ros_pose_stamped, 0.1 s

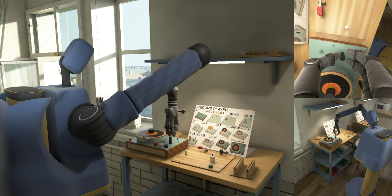R 743 32 140, -2 -2 -100, -94 -34 3, 18, tips 0 -21 176, 15 19 178, -15 19 178. Base. Camera -400 -1168 623, 61 78 -15, 78 -62 -3
pose: {position: {x: 0.7429, y: 0.0319, z: 0.1399}, orientation: {x: 0.819, y: -0.573, z: -0.002, w: 0.015}}
gripper: {position: 0.0180}
thumb: {thumb_x: 0.0000, thumb_y: -0.0211, thumb_z: 0.1761}
index: {index_x: 0.0152, index_y: 0.0194, index_z: 0.1782}
middle: {middle_x: -0.0152, middle_y: 0.0194, middle_z: 0.1779}
base: {forward: 0.0000, left: 0.0000, turn_left: 0.000}

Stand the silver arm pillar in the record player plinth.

pose: {position: {x: 0.7535, y: -0.0276, z: 0.1471}, orientation: {x: 0.819, y: -0.573, z: -0.003, w: 0.012}}
gripper: {position: 0.0182}
thumb: {thumb_x: 0.0000, thumb_y: -0.0212, thumb_z: 0.1761}
index: {index_x: 0.0152, index_y: 0.0199, index_z: 0.1780}
middle: {middle_x: -0.0152, middle_y: 0.0201, middle_z: 0.1779}
base: {forward: 0.0000, left: 0.0001, turn_left: 0.001}
